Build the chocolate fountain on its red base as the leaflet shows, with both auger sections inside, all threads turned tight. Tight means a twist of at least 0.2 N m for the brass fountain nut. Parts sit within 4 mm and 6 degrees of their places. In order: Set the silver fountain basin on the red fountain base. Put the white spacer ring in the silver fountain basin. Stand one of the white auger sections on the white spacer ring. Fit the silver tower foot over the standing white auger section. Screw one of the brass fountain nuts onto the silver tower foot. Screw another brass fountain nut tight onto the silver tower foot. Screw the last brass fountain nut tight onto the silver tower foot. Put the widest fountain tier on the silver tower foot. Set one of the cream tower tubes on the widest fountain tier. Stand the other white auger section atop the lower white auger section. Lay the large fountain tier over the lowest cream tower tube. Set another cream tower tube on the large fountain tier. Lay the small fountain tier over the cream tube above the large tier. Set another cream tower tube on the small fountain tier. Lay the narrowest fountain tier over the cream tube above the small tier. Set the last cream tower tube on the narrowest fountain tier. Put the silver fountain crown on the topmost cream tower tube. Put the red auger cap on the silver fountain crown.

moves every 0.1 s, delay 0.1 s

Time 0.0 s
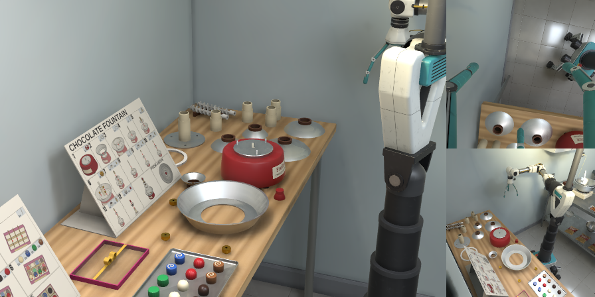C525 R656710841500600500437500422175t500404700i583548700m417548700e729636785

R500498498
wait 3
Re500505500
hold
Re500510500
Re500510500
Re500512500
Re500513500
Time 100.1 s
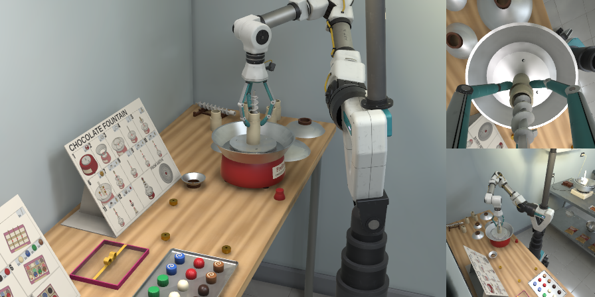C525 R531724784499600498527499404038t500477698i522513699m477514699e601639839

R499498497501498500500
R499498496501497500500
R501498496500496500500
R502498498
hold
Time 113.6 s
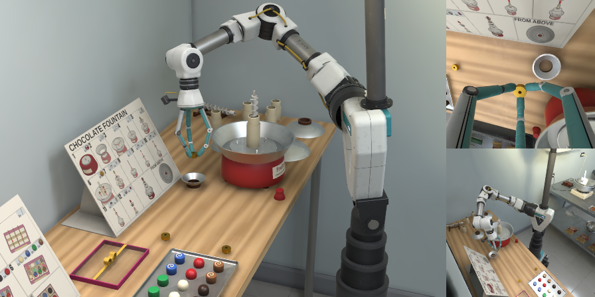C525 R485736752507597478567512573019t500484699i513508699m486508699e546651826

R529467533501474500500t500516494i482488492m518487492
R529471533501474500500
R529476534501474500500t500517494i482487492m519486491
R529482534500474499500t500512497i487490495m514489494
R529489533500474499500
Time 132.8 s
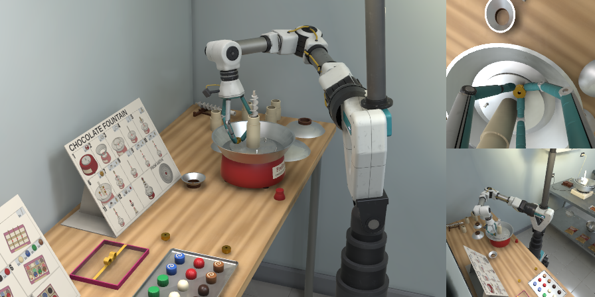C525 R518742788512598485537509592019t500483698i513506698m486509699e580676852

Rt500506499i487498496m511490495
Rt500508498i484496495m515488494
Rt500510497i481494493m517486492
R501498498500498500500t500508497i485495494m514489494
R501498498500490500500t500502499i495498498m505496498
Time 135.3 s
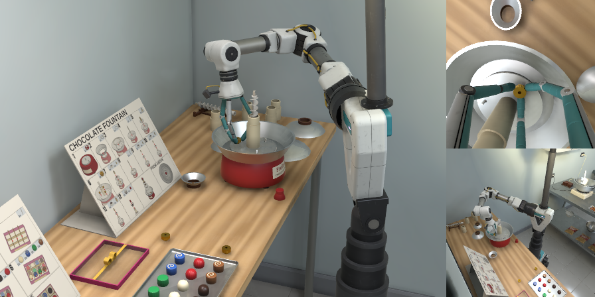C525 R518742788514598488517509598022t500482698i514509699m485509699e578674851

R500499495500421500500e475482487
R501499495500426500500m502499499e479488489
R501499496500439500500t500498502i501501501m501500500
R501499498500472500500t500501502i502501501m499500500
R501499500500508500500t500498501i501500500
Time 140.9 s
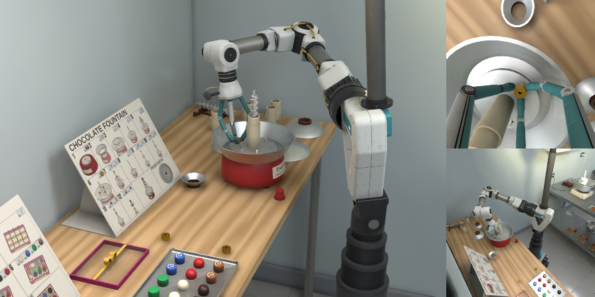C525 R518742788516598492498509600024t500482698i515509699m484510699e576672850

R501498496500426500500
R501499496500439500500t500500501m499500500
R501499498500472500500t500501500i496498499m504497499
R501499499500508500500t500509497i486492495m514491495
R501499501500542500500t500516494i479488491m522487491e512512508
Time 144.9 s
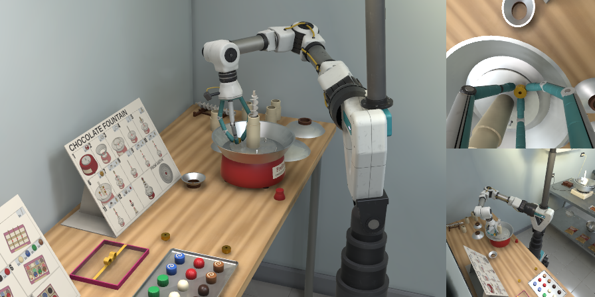C525 R518742788516599494487508599024t500482698i515509699m484510699e574670849

R501498496500427500500
R501498496500439500500t500500501i501499501m499500500e487492493
R501499498500473500500t500501500i496497499m505497499e495500498
R501499500500509500500t500509497i486491495m514491495
R501499502500542500500t500515495i480489492m521488492
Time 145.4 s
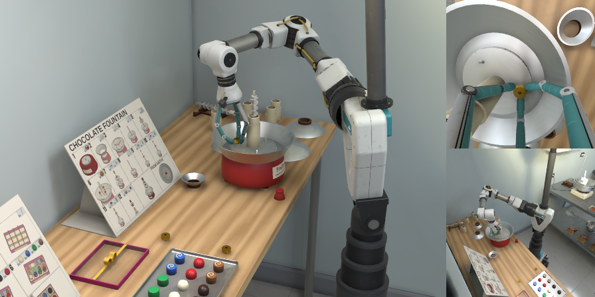C525 R518742787516599505429508570022t500482699i514508699m484509699e569666846

R502499503500564500500t500509497i487493495m514492495
R502499503500575500500t500507498i488496496m511493496e524524514
R503499502500579500500t500506499i489498497m509493497
R503499502500574500500t500505499i489499497m508493497
R503499501500561500500t500504499i492499498m506495498
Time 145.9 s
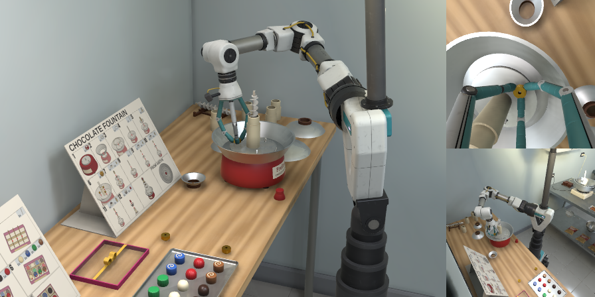C525 R518742788513599490515508599019t500483699i513506699m486509699e577673851

R502499499500528500500t500501499i498499499m502498499
R501499498500491500500t500500499i501499500m500501500
R500499496500458500500t500499500i501500500m499501500
R499499495500436500500t500499500i501500500e478481490
R499498495500425500500e475480488
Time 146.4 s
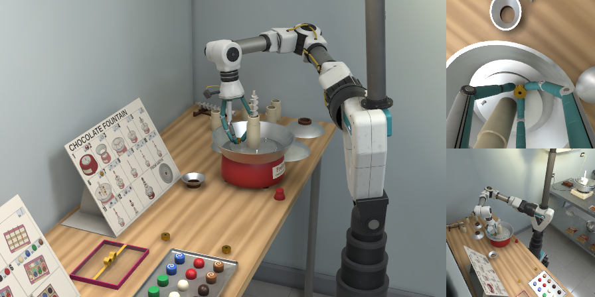C525 R518742788513599489517508598023t500482698i515507699m484510699e579674851

R500498495500421500500e476484488
R501498495500426500500t500501500e481487490
R501499496500439500500t500500501i499502500m501499500e486491492
R501499498500472500500t500501500i495500499m504497499e495499498
R501499500500508500500t500509497i486493495m514491495
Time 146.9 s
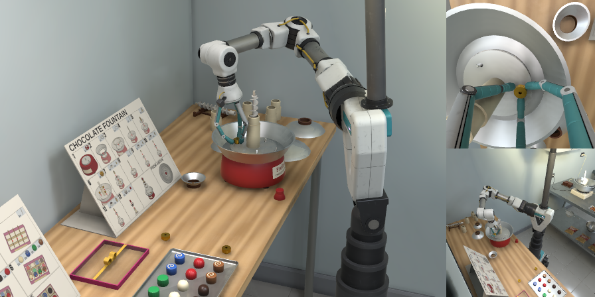C525 R518742787516599504431508572024t500482699i515508699m484510699e570666846

R501499502500542500500t500511496i483491494m518490493
R501499502500564500500t500507498i488494496m513492495
R502498502500576500500t500508497i486494495m513492495
R502498502500579500500t500508498i487495496m512493496e528527515
R503498502500574500500t500507498
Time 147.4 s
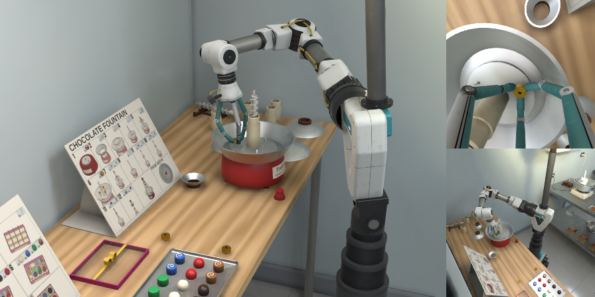C525 R518742788515599493495508600020t500483698i514507698m486508699e575671850

R502498501500561500500t500506499i489496497m510494497
R501498499500528500500t500502499i496499499m503498499
R500498498500492500500t500499500i501500500m499500500
R499499497501458500500i501500500m499500500
R499499496501436500500e478480490
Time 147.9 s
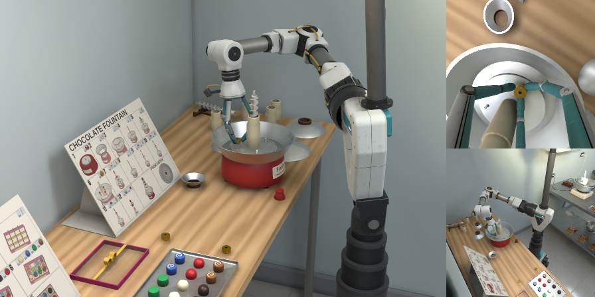C525 R518742788511599487532508594023t500482698i515508699m484509699e580675852

R500499495500424500500e475481488
R500499495500421500500e477485489
R501499495500426499500e480488490
R501499496500439499500t500497501i500502500
R501499498500472500500t500505499i491496497m510495497
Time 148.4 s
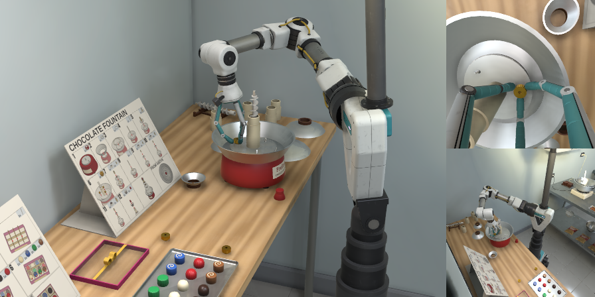C525 R518742788517599502441508581024t500482698i515508699m484509699e571667847

R501498499500508500500t500513496i481490493m520489492
R501498501500542500500t500519493i475486489m526486488
R502498502500564500500t500512496i481490493m519489492
R502498502500576500500t500510497i483491494m515489494e524523514
R502498502500578501500
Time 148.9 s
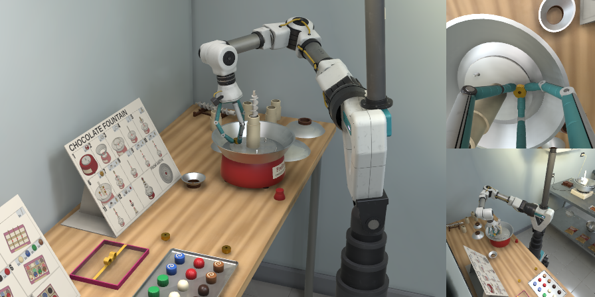C525 R518742788516599496474508596019t500484698i513507698m487509698e573669849

R503498501500567500500m514488494
R502498500500552500500t500509497i484492494
R502498499500532500500
R501498498500517500500m513489494
hold
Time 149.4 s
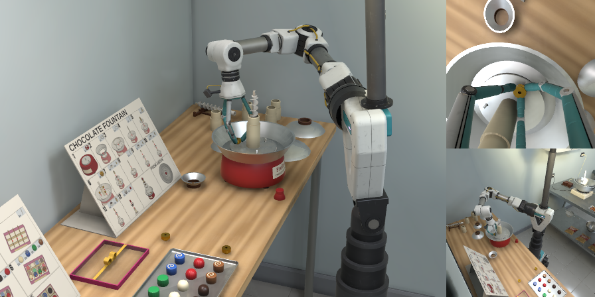C525 R518742788510599487538508592019t500484698i513508698m487508699e580675852

hold
hold
hold
R500498498500490500500t500506498i488494496m510491496
R500498498500478500500t500502500i496498499m503497499
R499498497500457500500t500499500i501500500m500501500
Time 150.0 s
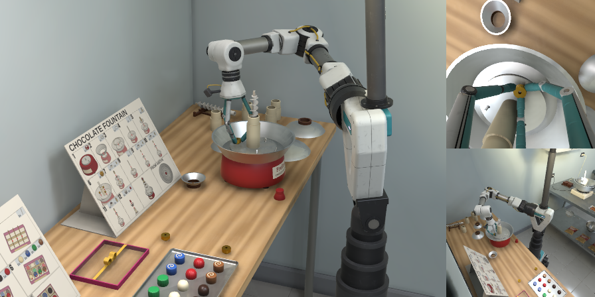C525 R518742788510599487537508592019t500483698i513508699m486508699e579675852

R499498496500439500500t500499500i501500500m500501500e480484491
R500499495500427500500e477483489
R500499495500422500500e478484489
R501499496500427500500e482487490
R501498496500439500500t500499502i502500501m499500500e487492493
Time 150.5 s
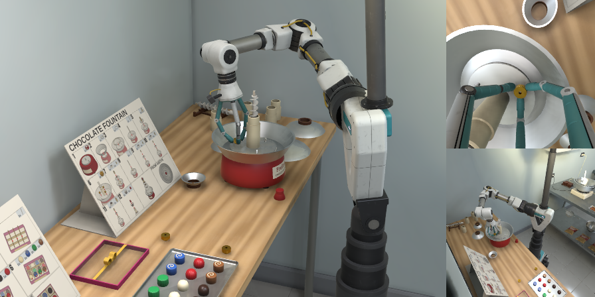C525 R518742787516599497467508594023t500482698i515509699m484509699e573668848

R502499498500472500500t500500501i497497499m504497498
R501499500500508500500t500509497i486492495m514491495
R501499502500542500500t500517493i476487490m524486490
R501499502500564500500t500509497i486493495m515492495
R502498502500575500500i486496496m512492496e523522513
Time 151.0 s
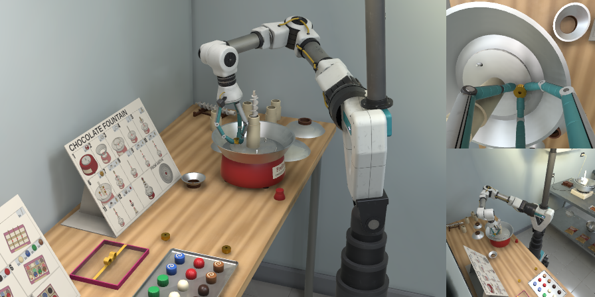C525 R518742788516599502440508579019t500483698i514506698m487508698e570667847

R502498502500579500500t500506498i487497496m511492496
R503499502500574500500t500507498m512491496
R503499501500561500500t500505499i489497497m509493497
R502498499500528500500t500502499i496499499m503498499
R500498498500492500500t500499500i501500500m500501500
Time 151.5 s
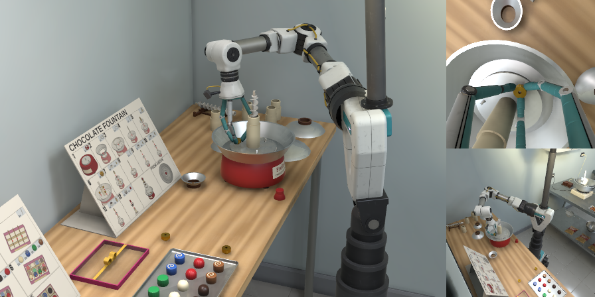C525 R518742788511599488531508595019t500483698i514506698m486508699e579675852

R499499497501458500500i501501500m499501500e485488494
R499499496501436500500t500499500
R500499495500424500500
R500499495500421500500
R501499495500426499500e482488491
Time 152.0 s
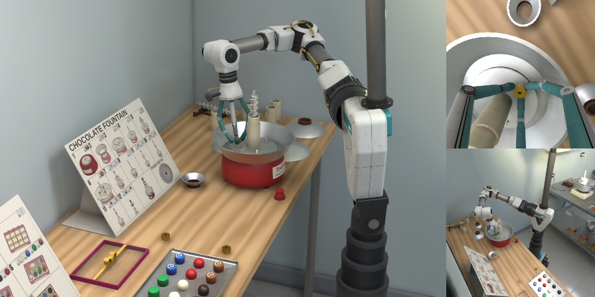C525 R518742788515599494487508599024t500481698i516507699m484510699e575670849

R501498496500439500500t500500501i499501500m500499500
R501498498500472500500t500501500i495499499m504497499
R501498500500509500500t500509497i486493495m514491495
R501499501500542500500t500516494i478487490m523487490
R501499502500564500500t500512496i481490492m519489492
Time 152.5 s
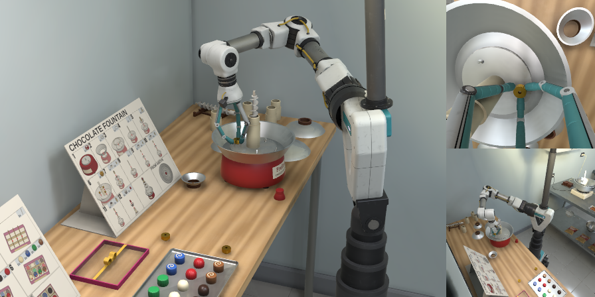C525 R518742788516599505431508572021t500482698i514507699m485509699e570666846

R502498502500575500500i483491493m516489493e522523513
R502498502500579500500
R503498501500574500500m516488493
R502498500500561500500t500509497i487493495m512491495
R501498499500528500500t500503500i496498499m504497499
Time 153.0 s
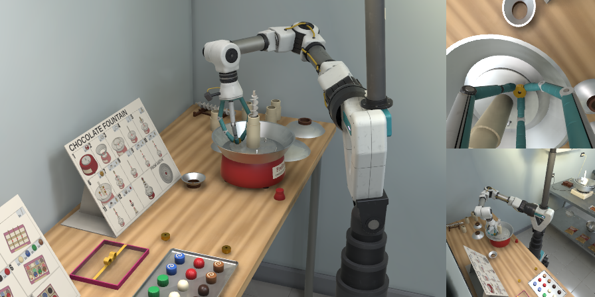C525 R518742788513599490515508599019t500483698i513507698m487509698e577673851

R500498498500492500500t500499500i501500500m500501500
R499498497500458500500t500499500i501500500m500501500
R499499496501436500500e479483491
R500499495500425500500
R500499495500421500500
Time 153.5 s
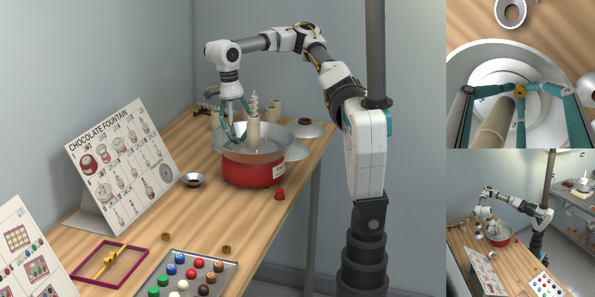C525 R518742788513599491508508599023t500482698i515508699m485510699e577672850

R501499496500426500500m501499499
R501499496500439500500t500499501i502501501m499499500
R502499498500472500500i497499499m503497499
R501499499500508500500t500508498i487493496m513492496e503506503
R501499501500542500500t500517494i478487491m523487491
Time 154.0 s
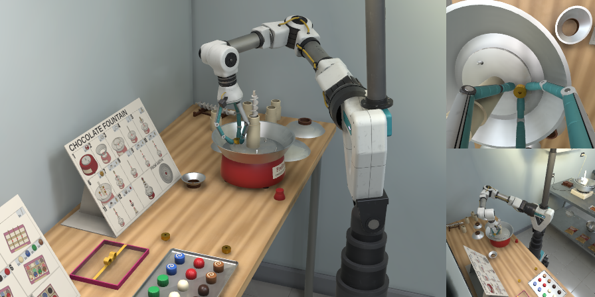C525 R518742787515599505429508570024t500481699i515509699m485509699e570666846

R501499502500564500500t500517494i476487490m524486490
R502498502500576500500t500514495i478490491m521487491
R502498502500578500500t500512496i480492492m518487492e527526515
R503498501500567500500t500511497i481494493m517488493
R502498500500551500500t500510497i482494494m516488493
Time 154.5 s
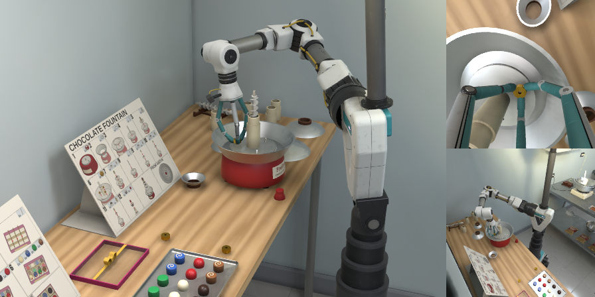C525 R518742788514599493495507600018t500484698i514506698m487509698e576671850

R502498499500532500500t500507498i485496495m513491495
hold
hold
Rt500508497i484495494m515489493
R501498498500501500500
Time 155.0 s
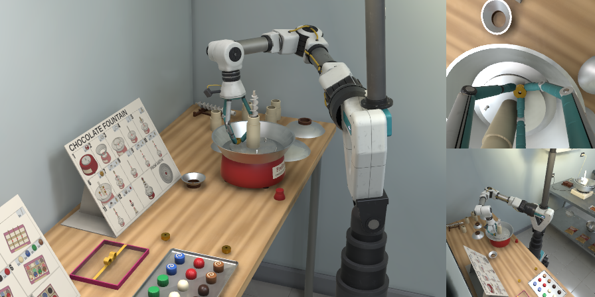C525 R518742788510599488539508592019t500484698i513507698m486509699e580675852

hold
Ri483494494m517489493
R501498498500498500500t500507498i486495495m513491495
R501498498500490500500t500502500i495498499m505497499
R501498498500479500500t500499500i501500500m499500500
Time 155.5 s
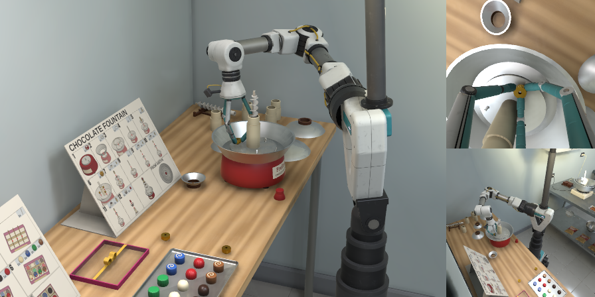C525 R518742788510599488539508592019t500484698i513507698m486508699e580675852

R500498497500459500500t500499500i501500500
R500499497500441500500
R499499496500427500500e478484490
R500499496500422500500m501501500
R501499495500427500500
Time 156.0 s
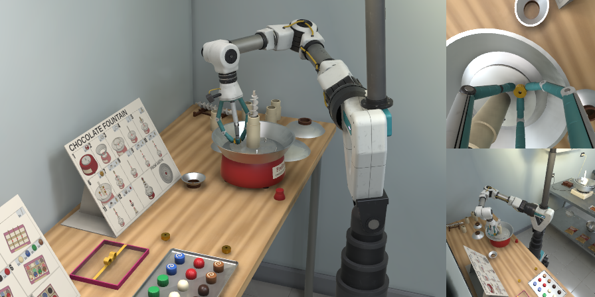C525 R518742788515599496477507597023t500482698i515509699m484509699e575670849

R502499496500439500500t500499502i501501501
R501499498500472500500t500503500i493496498m508495498
R500499500500508500500t500511496i483490493m518489493
R500499501500542500500t500516494i477487490m524486490e510512507
R501498502500564500500t500510496i484492494m516491493
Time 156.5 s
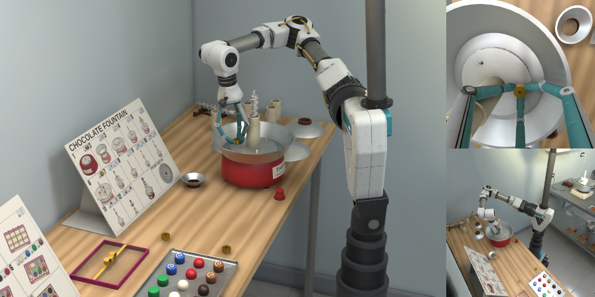C525 R518742788515599504434507575019t500483698i514507698m486508699e570666847

R502498502500576500500t500509497i486493495m515492494
R502498502500579500500t500510497i484492495m516491494
R502498501500574500500t500511497i483492494m517491493
R502498500500561500500t500509497i487494495m513493495
R501498499500528500500t500503499i495498498m505497498e509515505
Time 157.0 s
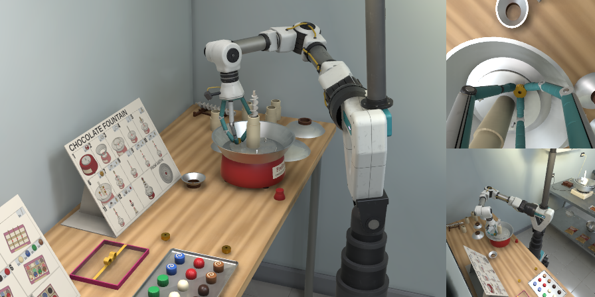C525 R518742788512599490523507597019t500483698i513507698m486508699e578672851

R500498498500492500500t500499500i501500500m499500500
R499498497500458500500t500498500i501500500m499500500
R499498496500436500500t500499500
R499498496500424500500
R500499495500421500500t500501500e478482488
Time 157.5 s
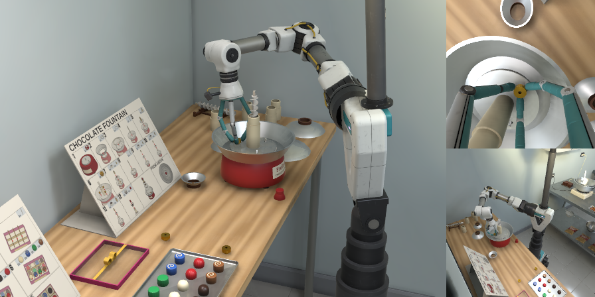C525 R518742788514599493498508600023t500482698i515508699m484508699e577672850

R501499496500426500500e482488490
R502499497500439500500t500497501i501502500m500501500e488495494
R501499498500472500500t500504499i491496497m510496497
R501499499500509500500t500512496i481490493m519490493
R501499501500542500500t500519494i475486490m525486490
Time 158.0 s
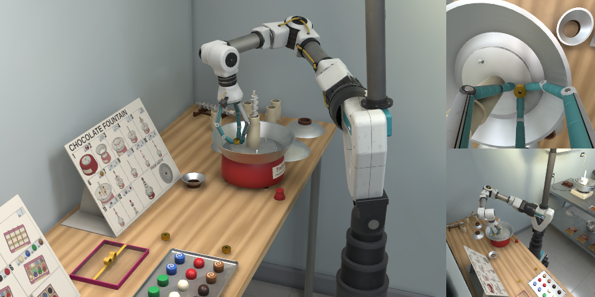C525 R518742787515599505429508570021t500482698i514508698m486508698e570666847

R501498502500564500500t500513496i480489492m520489492
R502498502500575500500i480491493e523521513
R503498502500579500500t500511496i481492493m519489492
R503498501500574500500
R503498500500561500500t500509497i485494494m514491494
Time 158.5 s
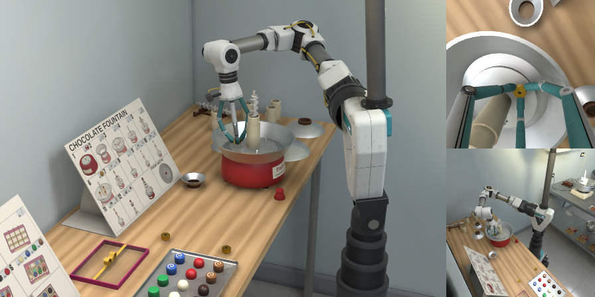C525 R518742788513599492505507600019t500484698i513506698m487508698e576671850

R502498499500528500500t500503499i495498498m505497498
R500498498500492500500t500499500i501500500m499500500
R499498497500458500500t500499500m499500500e486489494
R499499496500436500500
R500499496500425500500
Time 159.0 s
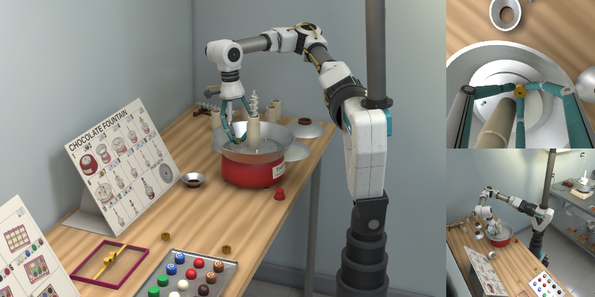C525 R518742788512599490517508598022t500482698i515507698m484509699e579673851

R500499496500421500500e478485489
R500499496500426500500e482489491
R501499496500439499500t500496502i501502501m501500501e486493493
R501499498500472499500t500503500i493497498m507496498e495498498
R501499499500508500500t500512497i483492494m517490494
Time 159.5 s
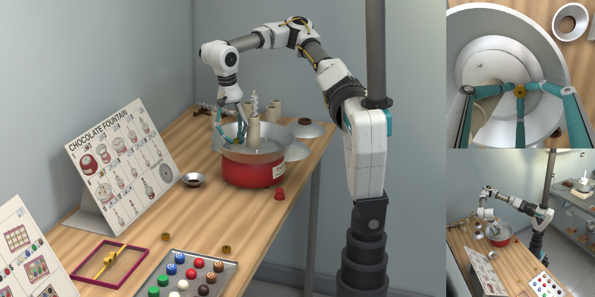C525 R518742787515599504431508572025t500480699i515508699m484509699e571666847

R501498501500542501500t500519493i476486489m525486489
R501498502500564501500t500513496i481490493m520490492
R502498502500576500500t500507498i487494496m513493495e523522513
R502498502500578500500
R502498501500567500500t500506498i487498496m509491496
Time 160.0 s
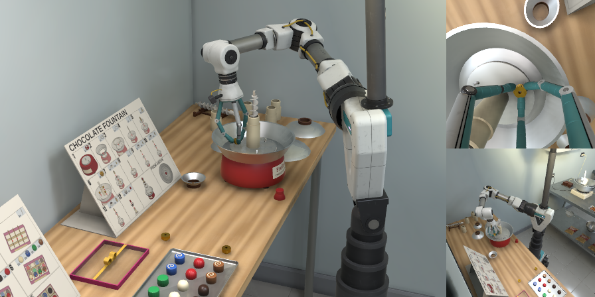C525 R518742788514599495484508598019t500483698i514504698m488510699e574669849

R503498500500551500500t500505498i488503497m506489496
R502498499500532500500t500504499i488505498m505488497
Ri488505497m505487496
Rt500506498i485504496m507485495
Rt500507498i484502496m509484495
